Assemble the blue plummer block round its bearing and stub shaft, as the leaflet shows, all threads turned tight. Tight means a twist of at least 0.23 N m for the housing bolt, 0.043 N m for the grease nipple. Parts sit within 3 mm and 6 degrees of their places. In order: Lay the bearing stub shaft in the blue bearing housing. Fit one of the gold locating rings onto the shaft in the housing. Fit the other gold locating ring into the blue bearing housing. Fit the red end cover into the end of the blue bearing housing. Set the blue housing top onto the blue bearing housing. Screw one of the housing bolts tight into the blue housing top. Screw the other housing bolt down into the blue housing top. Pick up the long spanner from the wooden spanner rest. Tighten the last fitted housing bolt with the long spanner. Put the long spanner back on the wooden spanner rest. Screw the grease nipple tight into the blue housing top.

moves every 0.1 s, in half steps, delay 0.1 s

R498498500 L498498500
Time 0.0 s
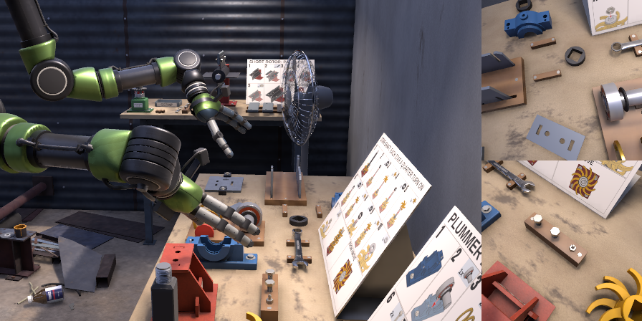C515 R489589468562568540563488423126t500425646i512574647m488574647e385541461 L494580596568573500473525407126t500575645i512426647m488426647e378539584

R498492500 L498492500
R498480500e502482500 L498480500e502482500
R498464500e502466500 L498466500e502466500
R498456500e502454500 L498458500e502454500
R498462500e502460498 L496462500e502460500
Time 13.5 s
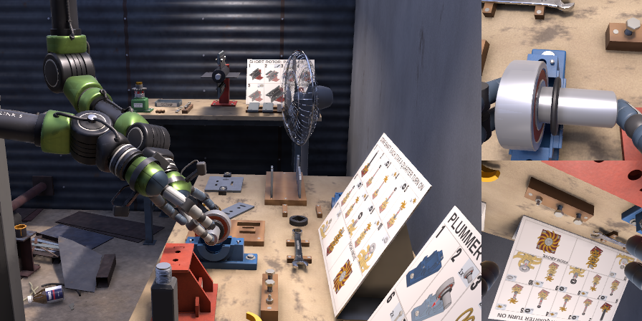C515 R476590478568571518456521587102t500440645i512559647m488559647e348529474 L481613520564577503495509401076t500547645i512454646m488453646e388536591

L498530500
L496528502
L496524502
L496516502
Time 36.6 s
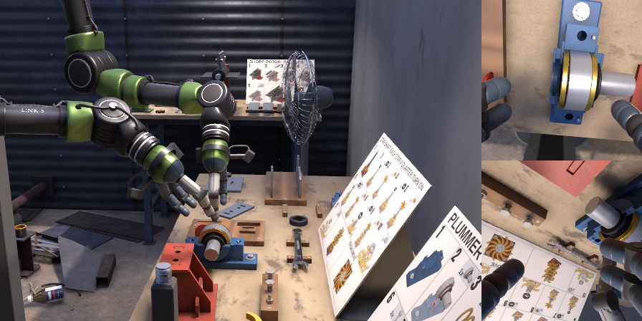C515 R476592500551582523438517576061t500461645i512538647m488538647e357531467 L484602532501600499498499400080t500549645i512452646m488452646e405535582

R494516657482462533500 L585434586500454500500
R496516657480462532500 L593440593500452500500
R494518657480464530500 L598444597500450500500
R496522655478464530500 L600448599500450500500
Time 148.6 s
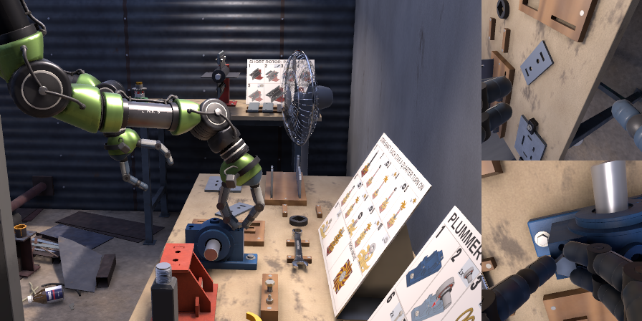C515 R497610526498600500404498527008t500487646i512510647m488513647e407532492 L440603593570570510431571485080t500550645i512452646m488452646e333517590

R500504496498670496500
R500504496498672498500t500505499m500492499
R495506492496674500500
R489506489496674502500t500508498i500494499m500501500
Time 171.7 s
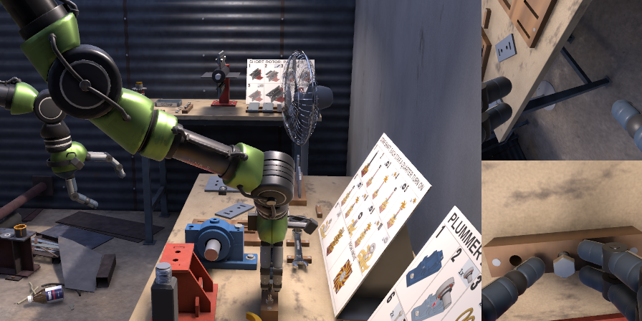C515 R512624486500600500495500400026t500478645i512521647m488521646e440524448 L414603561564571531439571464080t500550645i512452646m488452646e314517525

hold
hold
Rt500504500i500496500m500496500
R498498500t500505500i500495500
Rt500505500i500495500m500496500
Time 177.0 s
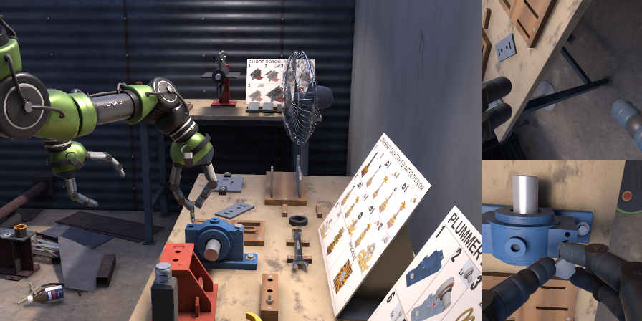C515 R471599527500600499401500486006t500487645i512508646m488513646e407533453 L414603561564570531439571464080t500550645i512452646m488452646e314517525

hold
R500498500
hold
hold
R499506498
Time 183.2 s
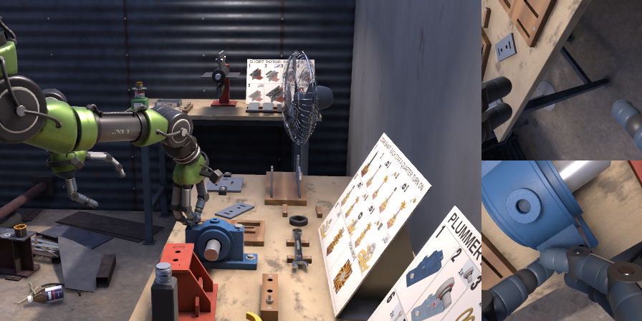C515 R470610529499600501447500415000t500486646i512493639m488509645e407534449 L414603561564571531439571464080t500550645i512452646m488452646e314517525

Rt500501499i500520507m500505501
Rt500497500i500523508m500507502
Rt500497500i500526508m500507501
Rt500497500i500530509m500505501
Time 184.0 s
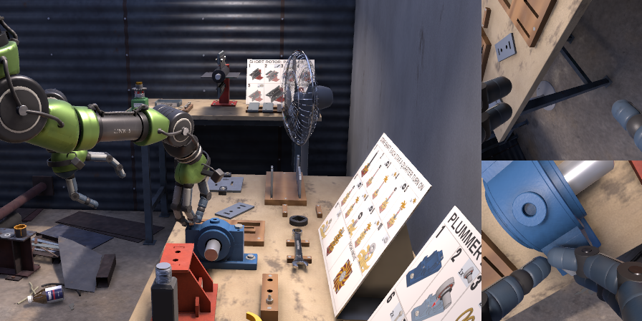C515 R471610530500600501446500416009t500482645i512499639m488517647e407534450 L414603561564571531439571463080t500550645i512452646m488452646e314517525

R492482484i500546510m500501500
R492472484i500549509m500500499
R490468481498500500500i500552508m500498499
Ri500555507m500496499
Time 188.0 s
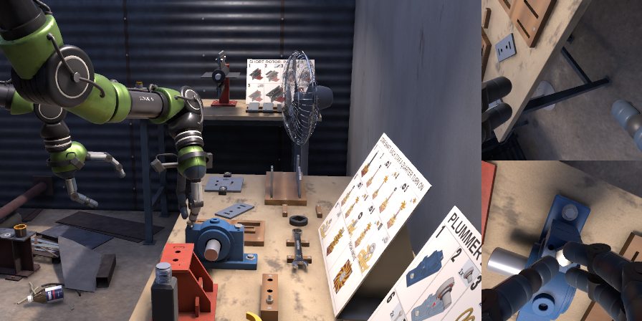C515 R470606527497600501450497586004t500489646i512510647m488509646e418526471 L414603561564571531439571464080t500550645i512452646m488452646e314517525

R502498499501328494500
R502496500503332495500
R504496501503340495500
R503496503503354495500
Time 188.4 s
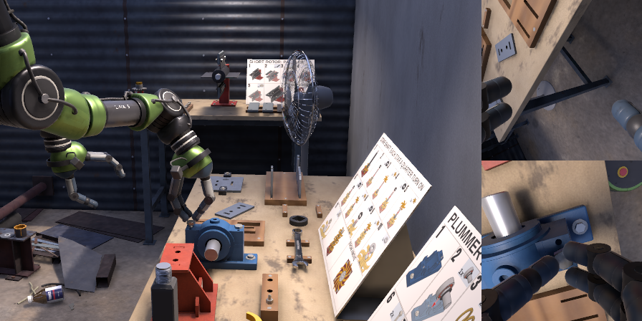C515 R470606527497600499401497514004t500489646i512510647m488509646e409532458 L414603561564571531439571464080t500550645i512452646m488452646e314517525

R504504501504392493500
R504510501505436495500
R502516500
R502514500502496499500
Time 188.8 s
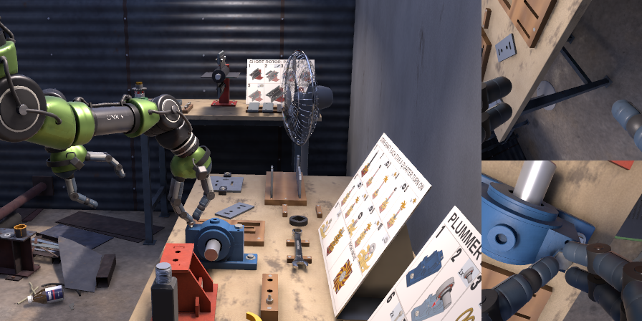C515 R470607527499600499413498451004t500489646i512510647m488509646e406534451 L414603561564570531439571464080t500550645i512452646m488452646e314517525

R499512498500534500500
R499510496500574500500
R499510496500612500500m500502502
R503510497499640498500
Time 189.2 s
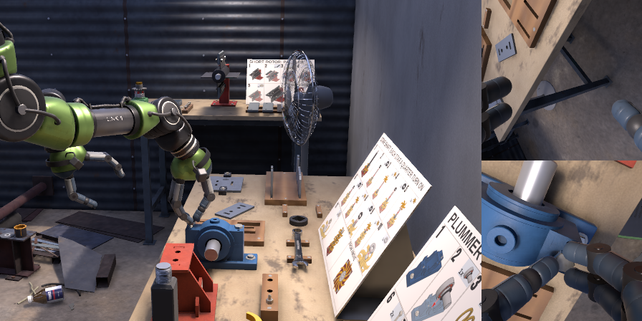C515 R470608527499600500409499460003t500489646i512510647m488508645e406534451 L414603561564570531440571464080t500550645i512452646m488452646e314517525

R503508497499658498500m500504503
R503508495497668497500
R503508495497670497500m500505504
R503508495495670497500
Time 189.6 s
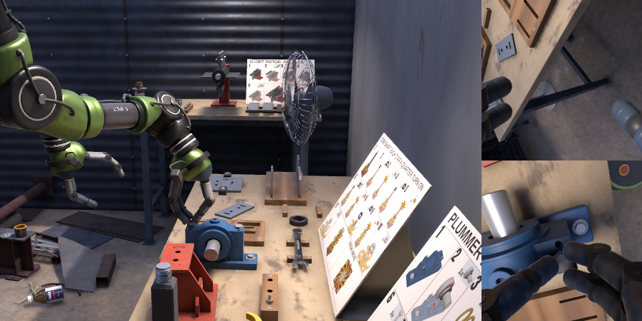C515 R469608527497600502406497534003t500489646i512510647m488508645e411531461 L414603561564570531440571464080t500550645i512452646m488452646e314517525

R501508494494670499500m500506504
R500508492494672499500m500507505
R500508492494672500500m500508505
R500508492494670500500m500510506
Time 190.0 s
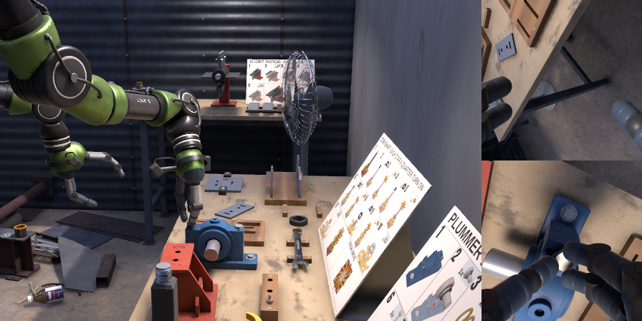C515 R469608528499600503468497595002t500489646i512510647m488506644e420524474 L414603561564570531440571464080t500550645i512452646m488452646e314517525

R500508492493670502500
R498508491495670503500m500512506
R498510491495672503500m500513506
R498510493497672503500m500514506
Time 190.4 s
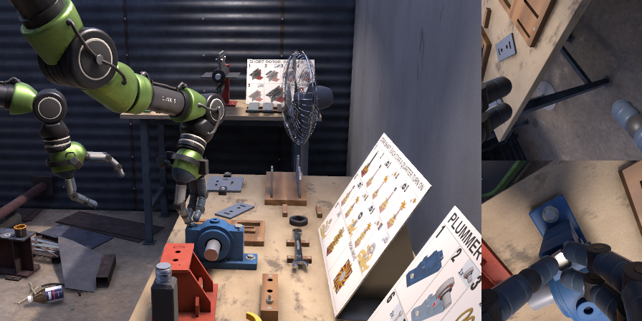C515 R469608528501600502554498584002t500489646i512510647m488506645e429518479 L414603561564570531440571464080t500550645i512452646m488452646e314517525

R498510493497672503500m500514506
R498510493499670504500m500515506
R496512493499670504500m500516506
R496512493499670504500
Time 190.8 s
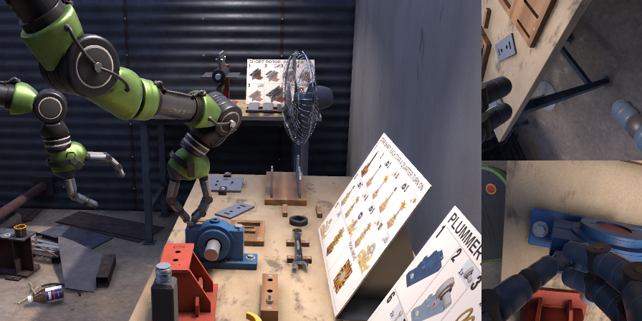C515 R469608528502600501599498511003t500489646i512510647m488507646e430521472 L414603561564570531439571464080t500550645i512452646m488452646e314517525

R496512493499672504500m500516506
R496512493501672504500m500516505
R496512493501672502500m500516505
R496514493501672502500
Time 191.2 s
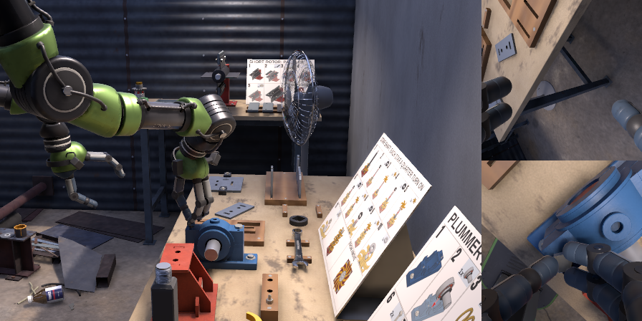C515 R470607529501600499571498429004t500489646i512510647m488509646e421529460 L414603561564570531439571464080t500550645i512452646m488452646e314517525

R500506498502664500500m500498499
R501504496502650499500m500489496
R501504496503636497500m500488496
R500502498503606497500
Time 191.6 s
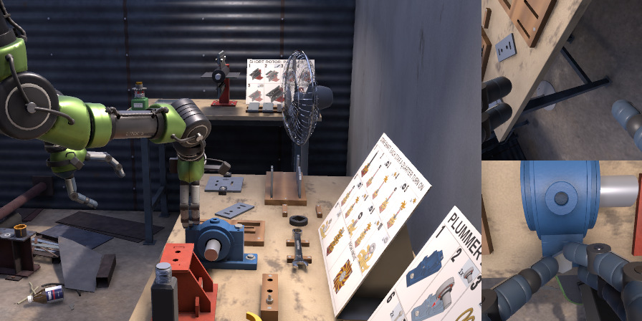C515 R470609528499600498491498400008t500489645i512510647m488517649e410533451 L414603561564570531439571464080t500550645i512452646m488452646e314517525

R500498500
R500492500502532499500
R500486498t500501500m500498499
R500484498
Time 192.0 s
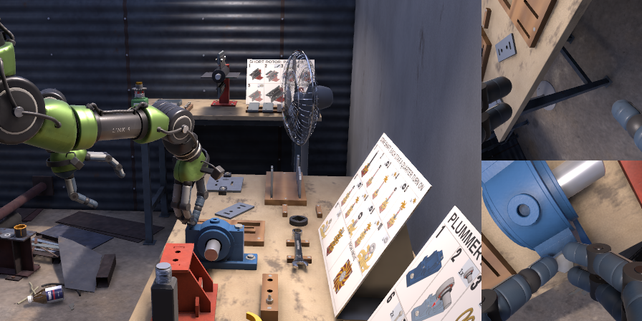C515 R470608528499600500449499414005t500488646i512510647m488511647e407534449 L414603561564570531439571464080t500550645i512452646m488452646e314517525

hold
hold
hold
R498498500
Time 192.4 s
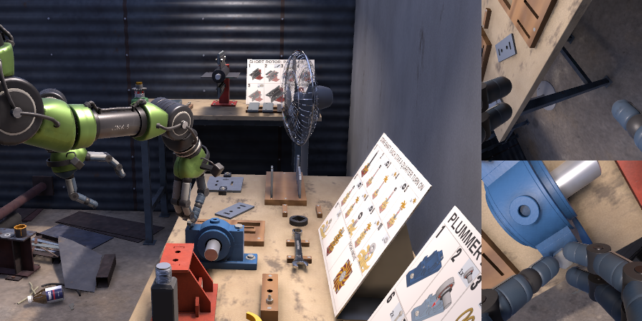C515 R470606528499600500447500415004t500489646i512510647m488510646e406534448 L414603561564571531439571464080t500550645i512452646m488452646e314517525

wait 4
R500500500
hold
hold
hold
R499500498500464500500
R496500499500428500500
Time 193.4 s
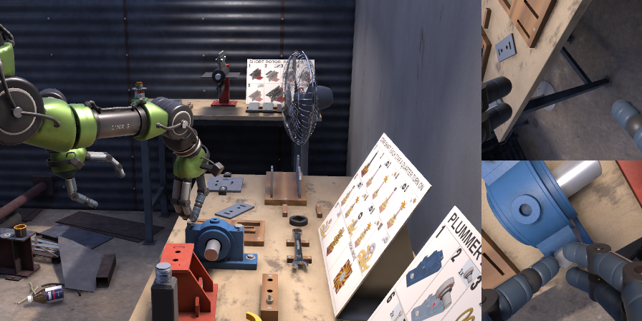C515 R470606528499600500448499415004t500489646i512510647m488510646e406534449 L414603561564571531439571464080t500550645i512452646m488452646e314517525

R496500499500390500500
R496500501502364500500
R498498501504348501500
R498498501504338501500
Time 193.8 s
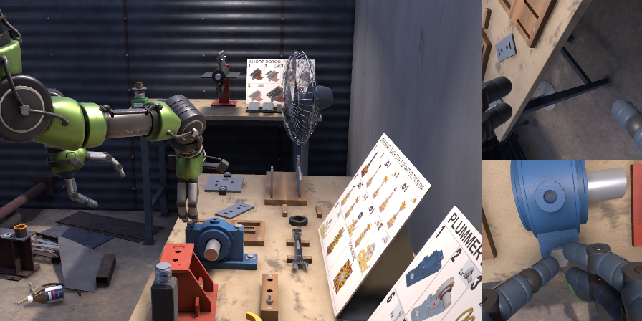C515 R469607527500600498501498400004t500489646i512510647m488510646e409534450 L414603561564570531439571464080t500550645i512452646m488452646e314517525

R498496501503332503500
R496496499503330503500
R496496499501330504500
R497496497501330504500
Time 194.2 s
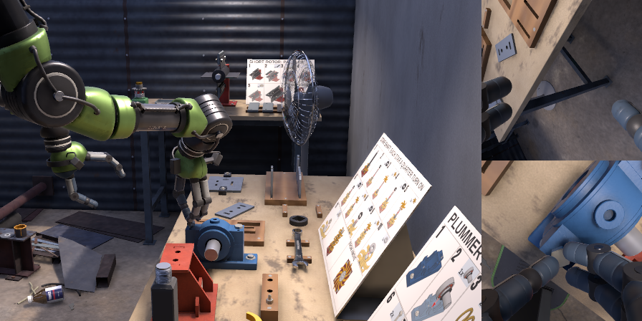C515 R469607528501600500578499437004t500489646i512510647m488510646e420530458 L414603561564571531439571464080t500550645i512452646m488452646e314517525

R497496495499330504500
R496496493499330504500
R496496493498332501500
R498496493498332501500
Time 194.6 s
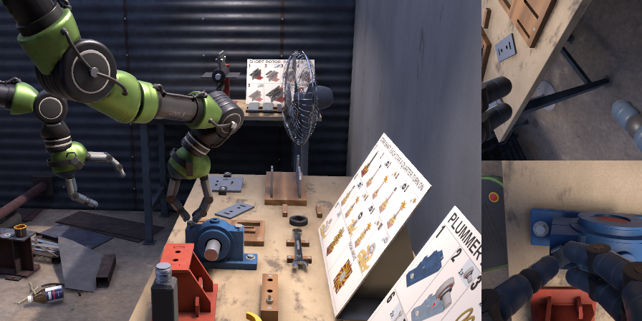C515 R470607528500600502598499521004t500489646i512510647m488510646e430522470 L414603561564571531439571464080t500550645i512452646m488452646e314517525

R500496494496332499500
R501496494496330499500
R501498494496330499500
R503498495497330497500
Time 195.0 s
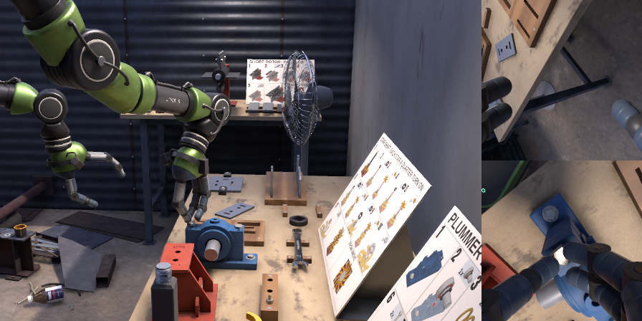C515 R469607527499600502545499589004t500489646i512510647m488510646e429519478 L414603561564571531439571464080t500550645i512452646m488452646e314517525

R503498495497330497500
R503498495499330496500
R503498497499330496500
R503498497499328496500
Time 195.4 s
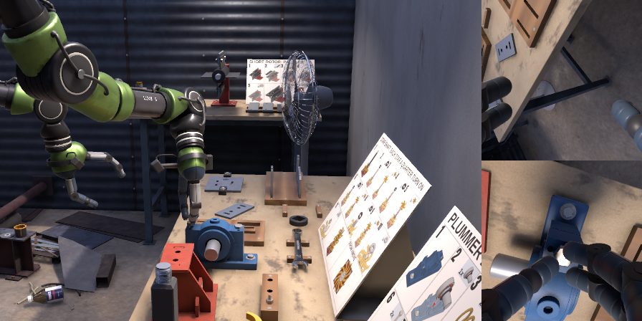C515 R470607527497600501459498591004t500489646i512510647m488510646e421524474 L414603561564571531439571464080t500550645i512452646m488452646e314517525

R504496499500328494500
R502496499501328494500
R504496501503332495500
R502496500503340495500
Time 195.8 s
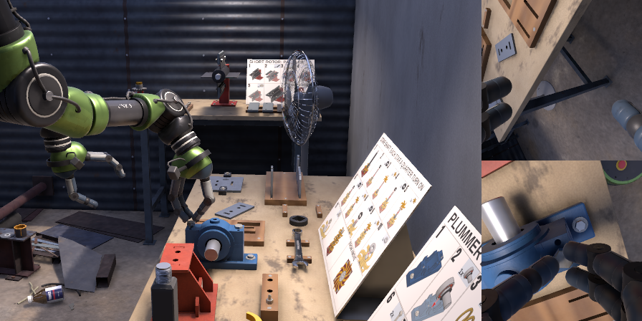C515 R470607527497600499403497524004t500489646i512510647m488510646e411531462 L414603561564571531439571464080t500550645i512452646m488452646e314517525

R503496503503354495500
R503504503505394495500
R504510501505436495500
R504516501
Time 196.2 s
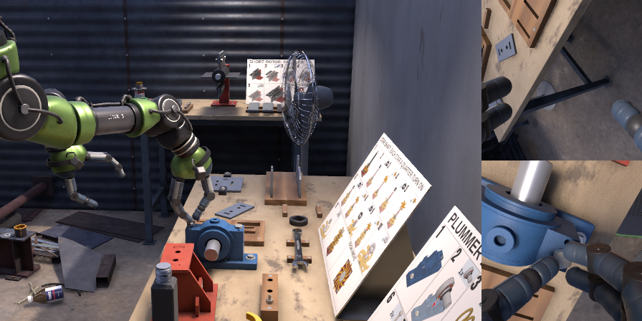C515 R470607528498600499412498453004t500489646i512510647m488510646e407534452 L414603561564570531439571464080t500550645i512452646m488452646e314517525

R502514500503494497500
R500512498500534498500
R499512496500576500500m500501502
R500512494498614500500
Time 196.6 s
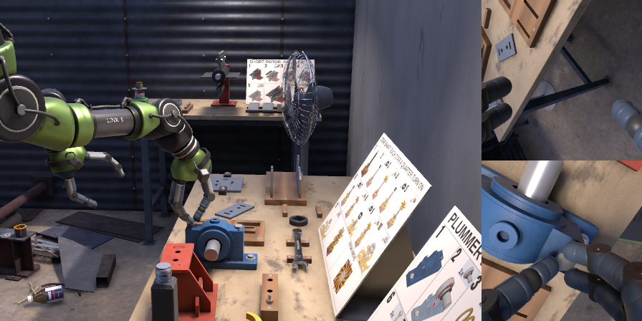C515 R470608528499600500412499453003t500489646i512510647m488508645e406534451 L414603561564570531440571464080t500550645i512452646m488452646e314517525

R501510494498640500500m500503503
R503510495499658498500m500504504
R503510495497666497500m500505504
R503510495497670497500m500506504
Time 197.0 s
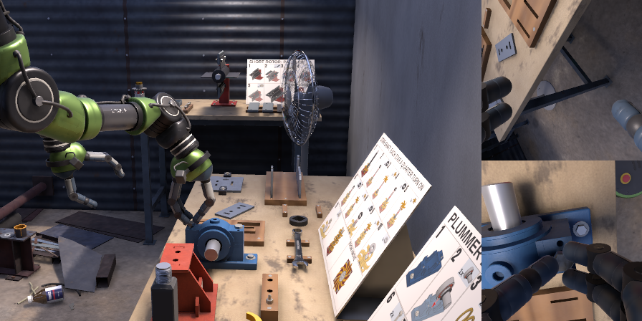C515 R470608527497600501403497523003t500489646i512510647m488507645e409532458 L414603561564570531440571464080t500550645i512452646m488452646e314517525

R501510494495672497500
R501510494494672499500m500508505
R501510494494672499500t500500499
R502510492494670500500m500510506
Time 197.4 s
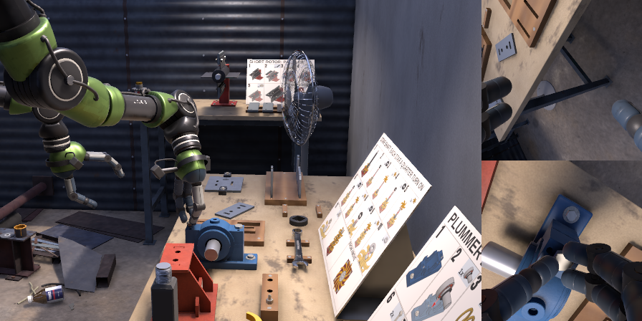C515 R469608527499600503457497590002t500489646i512510647m488506644e418526471 L414603561564570531440571464080t500550645i512452646m488452646e314517525

R502510492494670500500
R500510492493670502500m500512506
R500510492495672503500m500514506
R498510491495672503500t500501500m500515507
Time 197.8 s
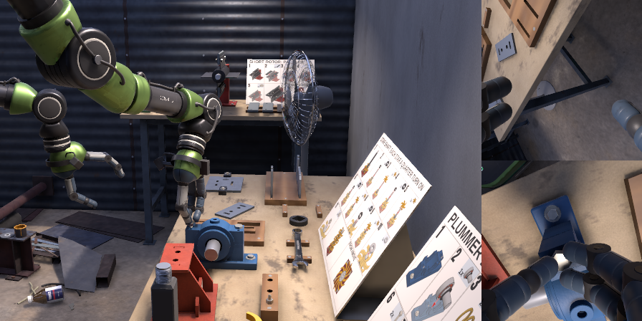C515 R469608528501600502543498590002t500489645i512510647m488505644e428518480 L414603561564570531440571464080t500550645i512452646m488452646e314517525

R498510491497672503500m500516507
R498512493497672503500t500501501m500517507
R496512493497672503500t500500501m500517507
R496512493499672504500m500518507
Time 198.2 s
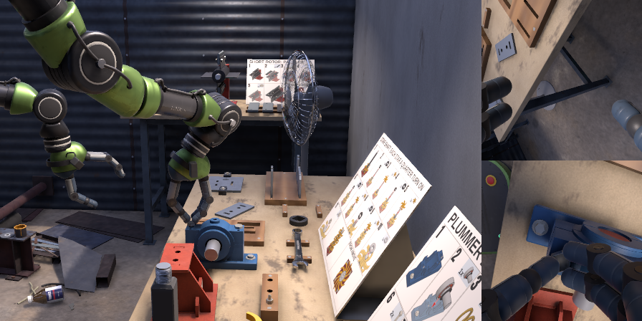C515 R470608529501600501597498522002t500489645i512510647m488506645e431519475 L414603561564570531439571464080t500550645i512452646m488452646e314517525

R496514493499670504500
R496514493501670504500m500518506
R496516493501672504500
R496516493501672502500m500517506
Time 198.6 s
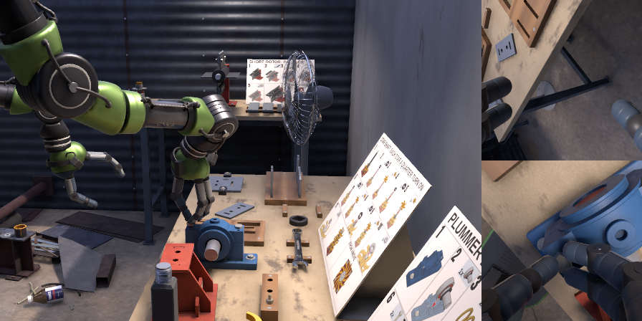C515 R470608529501600500579499438004t500489646i512510647m488509647e424527463 L414603561564570531439571464080t500550645i512452646m488452646e314517525

R496516493501672502500
R496516493502664500500m500516505
R495516495504650501500
R497516495504636499500
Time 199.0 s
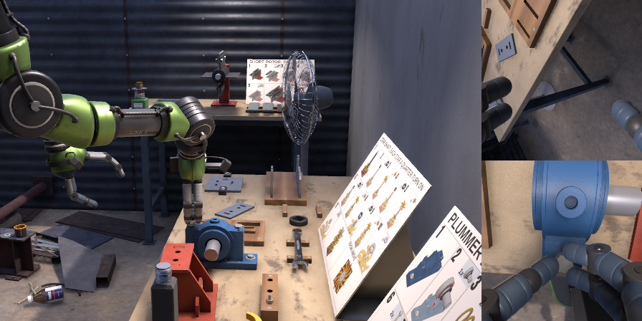C515 R471608528500600498501498400004t500489646i512510647m488510647e413533453 L414603561564570531439571464080t500550645i512452646m488452646e314517525

R497512497504606499500
R495508497502568499500
R494504499
R495496497m500512505
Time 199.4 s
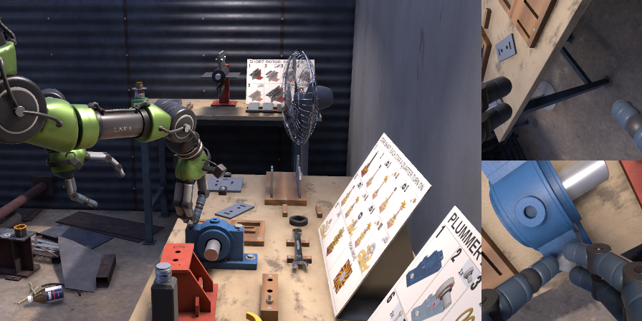C515 R471607528499600500450500413005t500489646i512510647m488513648e407534449 L414603561564570531439571464080t500550645i512452646m488452646e314517525

R495494497m500511504
Rm500495498
Rm500488496
Rm500488496
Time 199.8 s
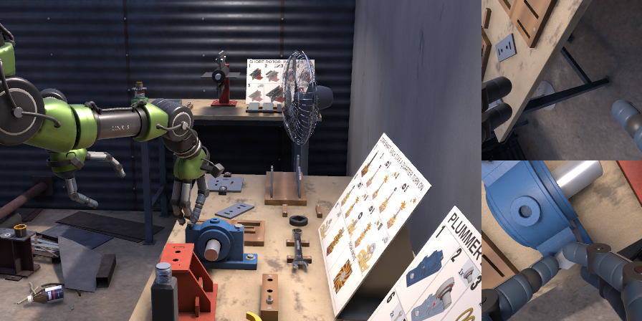C515 R470607528500600500447500415009t500489646i512510647m488520650e406534449 L414603561564571531439571464080t500550645i512452646m488452646e314517525

Rm500493497
hold
hold
R498500500500476500500
R496500499500442500500
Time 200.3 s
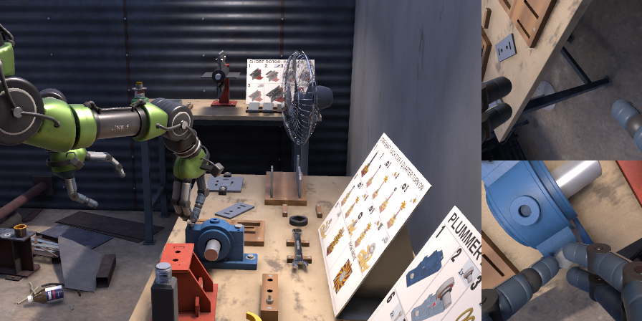C515 R470607528500600500447500415004t500489646i512510647m488510647e406534449 L414603561564571531439571464080t500550645i512452646m488452646e314517525

R496500499500406500500
R496500499502376500500
R498498500502354500500
R498498501504340501500
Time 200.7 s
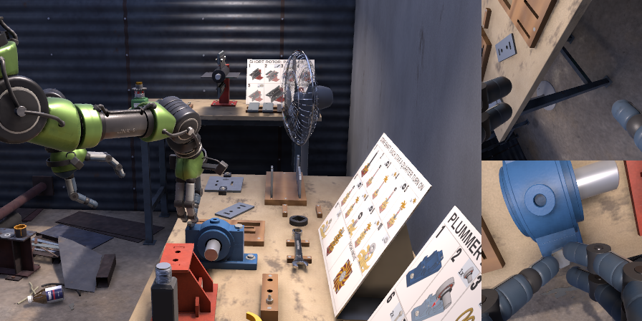C515 R470607528500600498483498402004t500489646i512510647m488510647e409534450 L414603561564570531439571464080t500550645i512452646m488452646e314517525

R498496501503332503500
R498496501503330503500
R496496499501330504500
R497496497501332504500
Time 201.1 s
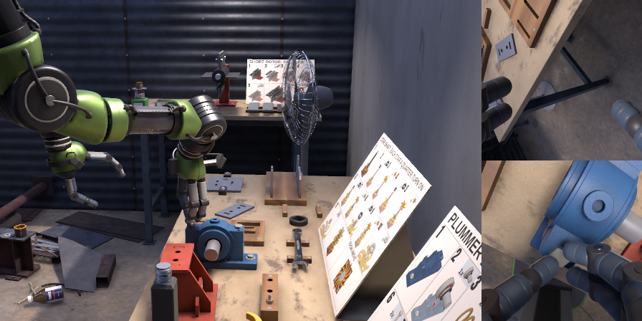C515 R469607528501600499563499423004t500489646i512510647m488510647e419530457 L414603561564571531439571464080t500550645i512452646m488452646e314517525

R495496495499332504500
R495496495499330504500
R495496495498330501500
R498496493498330501500
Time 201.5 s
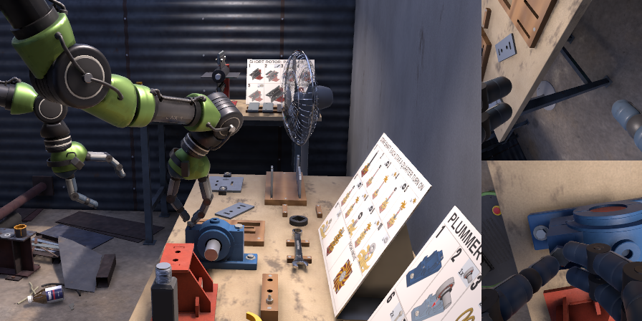C515 R469607528501600501600499501004t500489646i512510647m488510647e429523469 L414603561564571531439571464080t500550645i512452646m488452646e314517525

R500496494498330501500
R500498494496330501500
R501498494496330499500
R503498495497330497500
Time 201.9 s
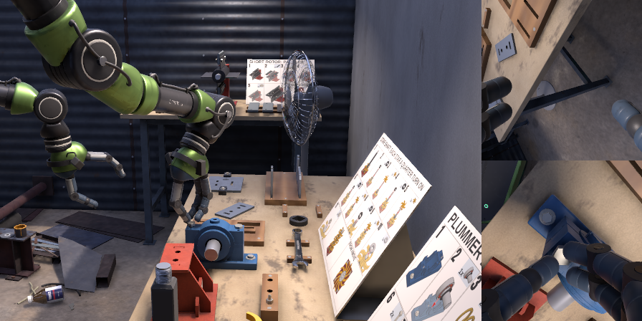C515 R469607527499600502562499579004t500489646i512510647m488510647e430518478 L414603561564571531439571464080t500550645i512452646m488452646e314517525

R503498495497330497500
R503498495499330496500
R503496497499330496500
R505496497499330496500
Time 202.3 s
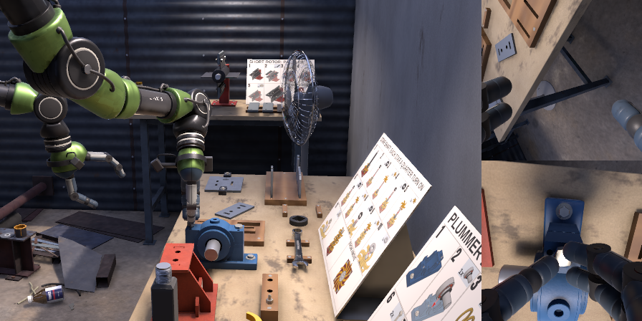C515 R470607527498600502477498597004t500489646i512510647m488510647e422523475 L414603561564571531439571464080t500550645i512452646m488452646e314517525

R505496497500330494500
R504498499501330494500
R502498500501330494500
R502496500503336495500
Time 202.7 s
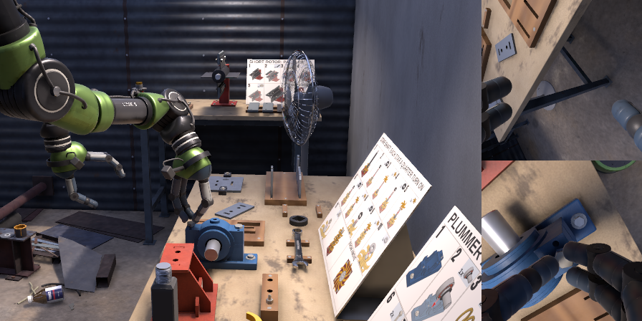C515 R470607527497600500410497543004t500489646i512510647m488510647e412530463 L414603561564571531439571464080t500550645i512452646m488452646e314517525

R502496500503346495500
R504500501505376495500
R506508501505420495500
R504514501
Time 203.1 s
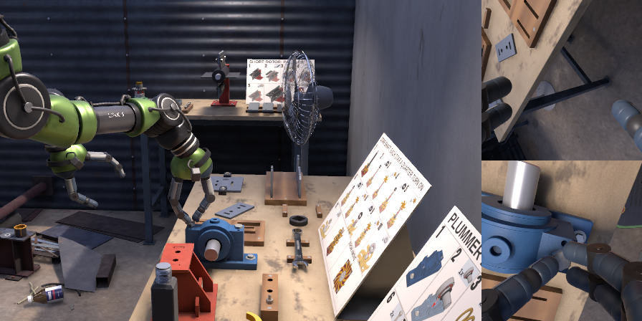C515 R470607527497600498407497463004t500489646i512510647m488510647e407534452 L414603561564570531439571464080t500550645i512452646m488452646e314517525

R502514500503484497500
R500512500500516498500
R500508498500558498500m500498500
R501508496500598500500
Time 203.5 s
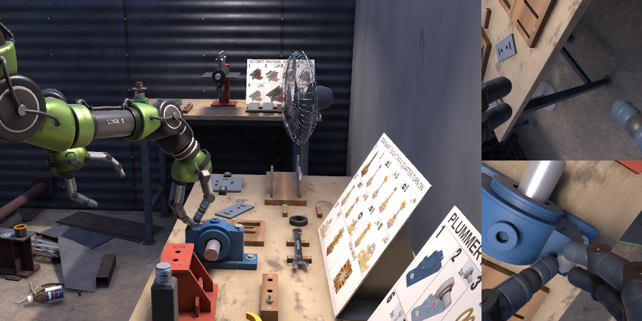C515 R470609528499600500414499448005t500489646i512510647m488511646e406534451 L414603561564570531439571464080t500550645i512452646m488452646e314517525

R501506496498632500500
R501506494499652498500t500500499
R501506494497664497500m500497500
R502504492497668495500t500502499
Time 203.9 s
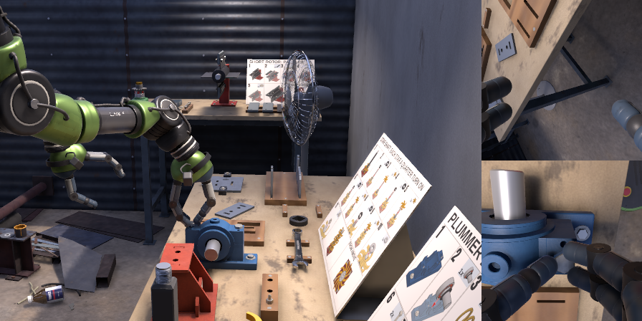C515 R470609528497600501400497503006t500488646i512510647m488511647e409532457 L414603561564570531440571464080t500550645i512452646m488452646e314517525

R500500494497670497500
R500500494495672497500m500496499
R500500494494672499500t500503499
R500500494494672500500
